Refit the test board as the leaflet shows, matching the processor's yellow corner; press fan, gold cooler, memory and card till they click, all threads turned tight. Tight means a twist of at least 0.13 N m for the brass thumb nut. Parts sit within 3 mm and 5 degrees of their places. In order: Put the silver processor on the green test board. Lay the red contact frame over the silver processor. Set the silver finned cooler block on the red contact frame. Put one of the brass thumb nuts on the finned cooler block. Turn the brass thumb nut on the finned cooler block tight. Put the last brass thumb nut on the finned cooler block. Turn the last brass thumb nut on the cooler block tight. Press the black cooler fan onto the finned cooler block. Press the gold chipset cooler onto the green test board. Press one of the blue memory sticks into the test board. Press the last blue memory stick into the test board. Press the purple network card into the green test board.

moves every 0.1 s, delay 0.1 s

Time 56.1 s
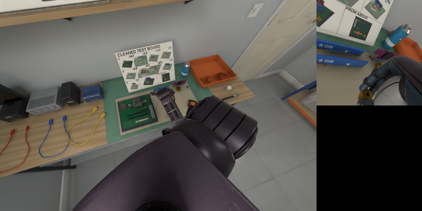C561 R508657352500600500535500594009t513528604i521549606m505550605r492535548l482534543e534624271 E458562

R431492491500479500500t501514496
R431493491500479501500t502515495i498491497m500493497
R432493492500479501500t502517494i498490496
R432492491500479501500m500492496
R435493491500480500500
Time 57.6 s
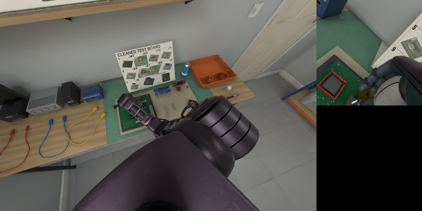C561 R447662345500600500470500595009t513528604i521549606m505550605r491536547l482535543e508621281 E458562

hold
hold
hold
R501500498
hold
hold
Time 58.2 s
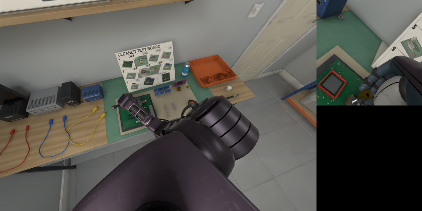C561 R447662344500600500470500595009t513528604i521549605m505550605r491536547l482535543e508621281 E458562

hold
R499500499501500500500e505500504
R499501498501500501500e507501506
R499502499501500501500e508501506
R500502499e506500505
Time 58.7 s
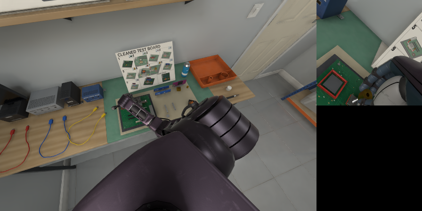C561 R447662344499600501470498595009t513528604i521549605m505550605r491536547l482535543e510621282 E458562

R500502499
R499502499
R499503499
R499503499e504500505
hold
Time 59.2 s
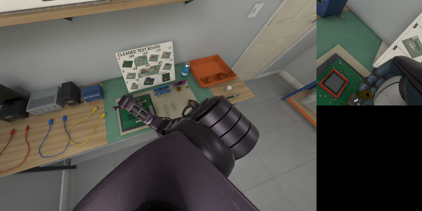C561 R447664344499600501470498595009t513528604i521549605m505550605r491536547l482535543e511621283 E458562

hold
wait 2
R500500500
R500504500
R500508499e503499504
R500507499
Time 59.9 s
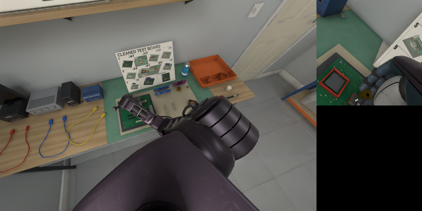C561 R447665344499600501470498595009t513528604i521549605m505550605r491536547l482535543e512621285 E458562

hold
R500500499t501515495i498492497
Rt501516494i498491497m500494497
Rt501517494m500493497
Rt500509498i499495499m500496499
Rt500499500i499500500m499500500
Rt500497500i500502500m500502500
Rt500496500i500504500m500504500
Rt500496500m500504500
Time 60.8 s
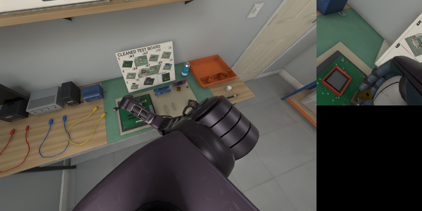C561 R447667344499600501470498595013t513526604i521551606m505552605r491536547l482535543e513621286 E458562

Rt500498500
Ri499503500m500501500r500500501l500500501
Rr501497503l501498503
R495499498r500498505l500499503
R488497496499500499500m500501500r500499503l501498503
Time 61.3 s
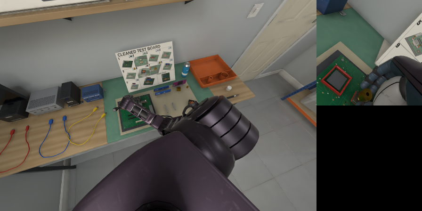C561 R447667344499600501470498595020t513523604i520555606m505555605r492534549l482534545e512620286 E458562

R487497492r500500502l500499504
R494498487499500499500r500500502
R505500488
R514500495r500500502l500500501
R520500501m500496499r500500502
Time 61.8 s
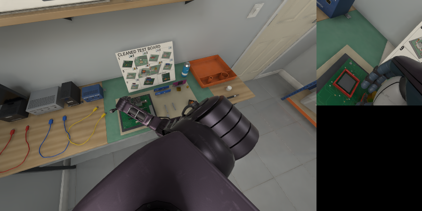C561 R445666340500600500470500595023t513523604i520556606m506561606r492534553l482533549e512621284 E458562

R523501504m499492498
R516501510i500500499m499488497
R506501520i497493498m499489497e504494522
R495500520i497491498m500498500e496491527
R486499510m500502501l501500501
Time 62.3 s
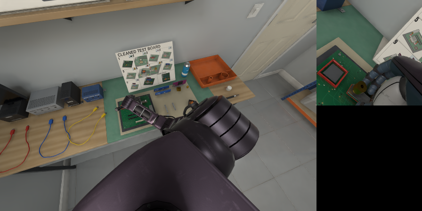C561 R450666347500600500470500595019t513523604i520556605m505553604r492533555l482533549e515620290 E458562

R481500499i500500501
R479499494
R483499486t507503500
R493498477t511507500
R506500478i500500499
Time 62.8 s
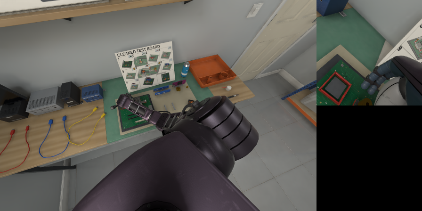C561 R443666345500600500470500595025t509518605i520555606m505555605r492534555l482533550e509619290 E458562

R516500489t501502500
R520500500t499500500
R523501505m498493498
R517501510t499499500m498488497
R508502520m499489497e502495517
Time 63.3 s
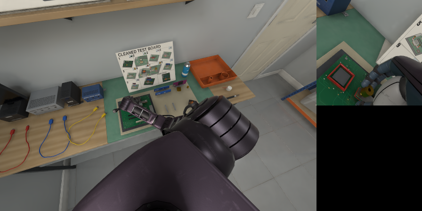C561 R450666342499600500470500595025t513524604i522563606m505559606r492534555l482533550e518621287 E458562

R494500520i498491499m500497499e494492524
R485499510i499497500m500501501e489492518
R481500499m500503501
R480499494i500501500
R484499486t507504500
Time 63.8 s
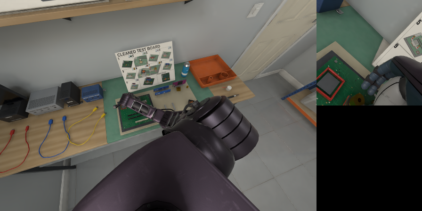C561 R447666347501600500470500595022t507520604i519555605m505555605r492534555l482533550e514618293 E458562

R493499477t511507500
R505500478t506507499
R515500489t501502500
R520501500t499500500
R523501504t498499500m499492498
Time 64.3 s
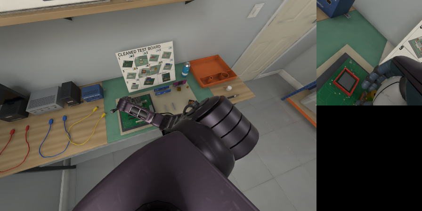C561 R446665340499600500470500595023t514524604i520555605m507564607r492534555l482533550e517620289 E458562

R517501510m499488497
R507501520i498494499m500490497
R494500520i498491498m500498499
R485499510i500497500m500502501
R481500498
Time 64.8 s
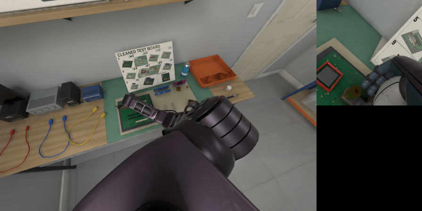C561 R449666347500600500470500595018t513523604i520555605m505553604r492534555l482533550e516619293 E458562

R480499493i500501501
R483499486t507503500i500501500
R493499477t512506501
R506500478t507506500e513507489
R515500489t501502500
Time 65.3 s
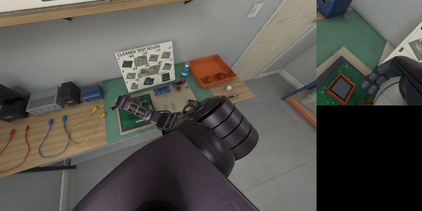C561 R444666341500600500470500595020t514523605i520555605m505556605r492534555l482533550e514620289 E458562

R520500500t498500500
R523501505m498493498
R518501510m498488497
R507501520m499489497
R495501520i497491499m500498499
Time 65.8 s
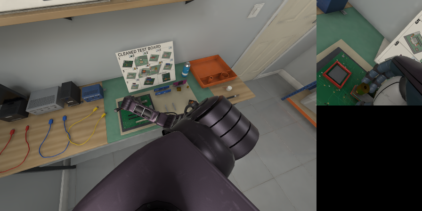C561 R451665342500600500470500595024t513523605i522563606m505556606r492534555l482533550e520620290 E458562

R485500510i499497499m500502500
R481499499m500503501
R479499494
R483499486t507503500
R493499476t512506500i500501501
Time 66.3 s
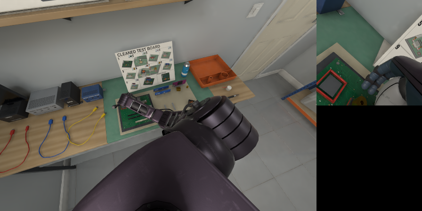C561 R445666347501600500470501595025t503518604i519555605m505556605r492534555l482533550e512618293 E458562

R506500478t508507499
R515500489t501502500
R520500500t499500500
R524501505t498499500m499493498
R517501510m498488497
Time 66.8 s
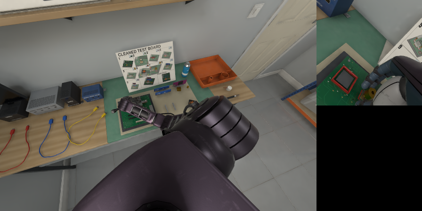C561 R448665341499600500470500595025t514524605i521558606m506564607r492534555l482533550e519620289 E458562

R507501520i498494499m499489497
R494500520i498491498m500498499
R485499510i500497499m501502500e486493511
R481500498
R480499494i500501500m500502501
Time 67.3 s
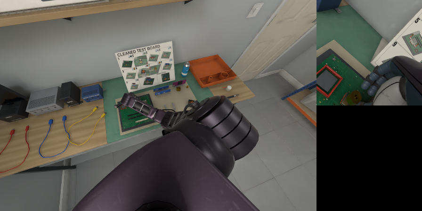C561 R447666348500600500470500595021t509521604i520554605m505555605r492534555l482533550e514618294 E458562

R483499486t507503500i500501500
R492499476t511507500
R505500478t508507499
R516500489t501502500
R521500500t499500500
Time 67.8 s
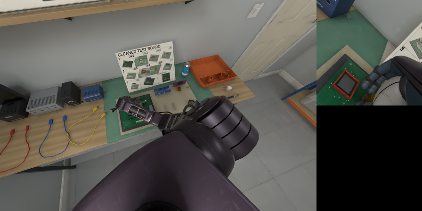C561 R445666340500600500470500595021t515524604i520555605m506560606r492534555l482533550e515620289 E458562

R523501505t498499500m499493498
R517501510m498488497
R507501520i498494499m499489497
R499500521i498491499m500497499
R496499513i499497499m500501500
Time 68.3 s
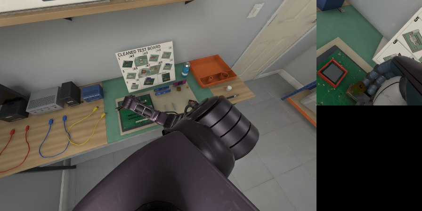C561 R451666345500600500470500595020t513523604i520558605m505554605r492534555l482533550e518620291 E458562

Ri500500501m500503501
R499500499i500501500
hold
R498500499
R492500497
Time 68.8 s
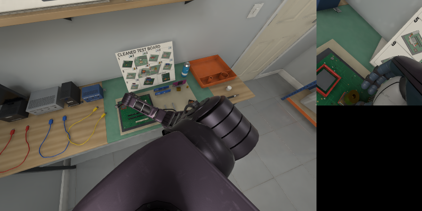C561 R450666348500600500470500595020t513523604i520555605m505556605r492534555l482533550e517619294 E458562

R485499495
R481499494
R480499491
R487499482t510504501
R499499475t511508500
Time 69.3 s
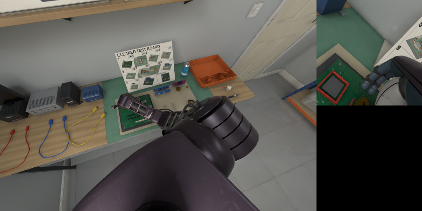C561 R444666346500600500470500595026t505517604i520555605m505556605r492534555l482533550e511618293 E458562

R512501483t503504500
R519500496t499501500
R522501503e520502504
R521501506t498499500m498490497
R512501515m499488497
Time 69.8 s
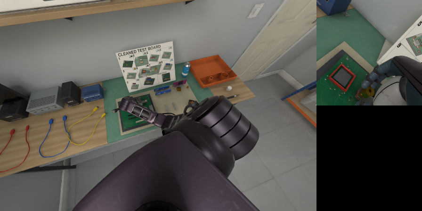C561 R449665341499600500470500595025t513524605i522561606m505562607r492534555l482533550e520620290 E458562

R501501522i498492499m500494498
R489500516i499494499m501500500
R482499504i500499500m500502501
R480499495
R481499492t505502500
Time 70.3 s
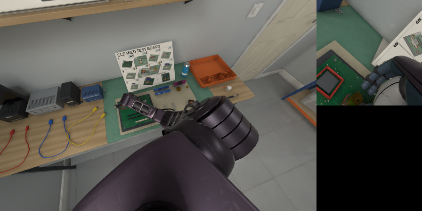C561 R446666347501600500470500595022t506520604i520555605m505555605r492534555l482533550e513618294 E458562

R488499489t510505500m500501500
R499499489t511509499
R509500493t504504499
R513500498t500501500
R510499501t498499500
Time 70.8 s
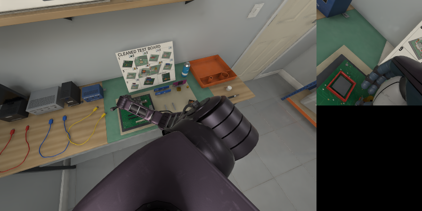C561 R446666344500600500470500595019t515524604i520555605m505556605r492534555l482533550e515619291 E458562

R504500500
Rt499499500
hold
hold
R492500497
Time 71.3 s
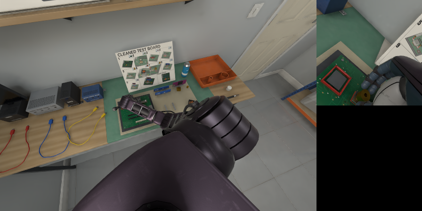C561 R447666344500600500470500595020t513523604i520555605m505556605r492534555l482533550e515619291 E458562

R486501494
R489501489
R499500486
R510499491
R517500499
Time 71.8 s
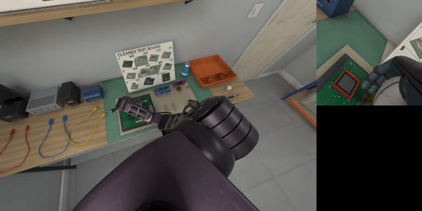C561 R444666340500600500470500595021t513523604i520555605m505559606r492534555l482533550e514620289 E458562

R522501504m499494498
R522501507m498489497
R512501515m499487497
R501501522i497492499m500494499
R489499516i498494499m500501501
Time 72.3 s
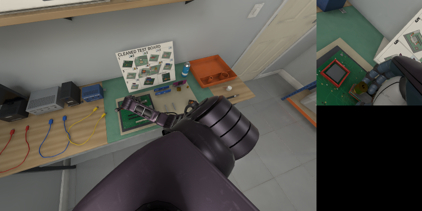C561 R450666345500600500470500595020t513523604i521558606m505553604r492534555l482533550e517619292 E458562

R483499503i500499500
R480499495
R480499491
R488499482t510504501m500501500e496502493
R499499475t511509500e509506488
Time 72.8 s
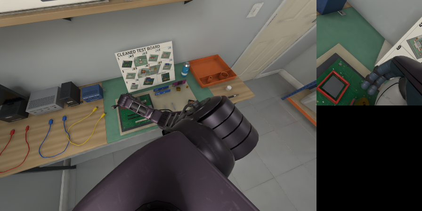C561 R443666346500600500470500595025t508518605i520555605m505555605r492534555l482533550e510618292 E458562

R512501483t503504500
R518500495t499501500
R522501503t498499500
R522501506m498490497
R512501515m499487497
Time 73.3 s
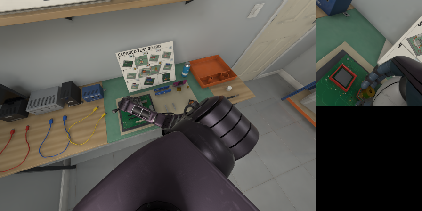C561 R449666341499600500469500595025t513524605i522559606m506564607r492534555l482533550e519620290 E458562

R503501524i497494499m499489497
R491500517i497493498m500497499
R483500504i499498500m500502501
R480499495i500501500m501504501
R480499491
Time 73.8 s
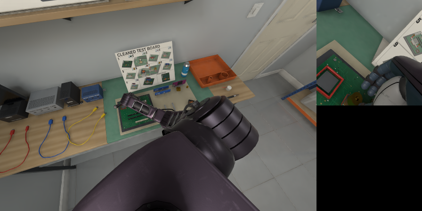C561 R446666348501600500470501595021t507520604i519555605m505554605r492534555l482533550e513618293 E458562

R488499481t510504500
R497499474t515506500
R510500481t507505499
R518500495t500501500
R522501504m499495499
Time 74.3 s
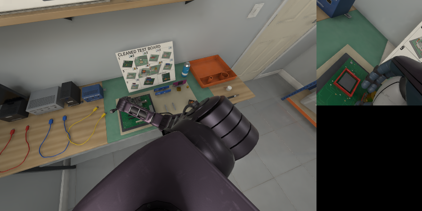C561 R445666340499600500470500595022t515524604i520556605m507562607r492534555l482533550e516620289 E458562

R523501508m498491498
R514501516m497487497
R504501524t499500500i497496499m497487496
R491500517i498494499m499497499
R482499503i500498500m500502501
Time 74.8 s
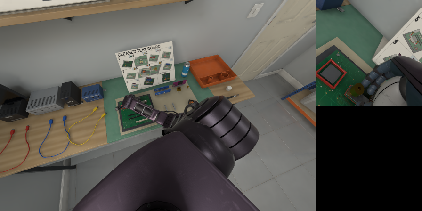C561 R450666346500600500470500595019t513523604i520557605m505553604r492534555l482533550e517619292 E458562

R479499494e485496502
R480499492m500503501
R489499490t510504500
R497499487t515507501
R508501493t509507499
